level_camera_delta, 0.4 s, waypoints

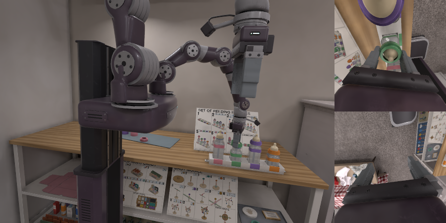R 167 15 404, 0 100 0, 18 0 98, 94. L 402 330 960, 0 100 0, -51 0 -86, 56. Base. Camera 455, 1 17 98, 100 -5 0

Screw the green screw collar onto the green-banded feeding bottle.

R500500500 L500507500500500500490 B500500500
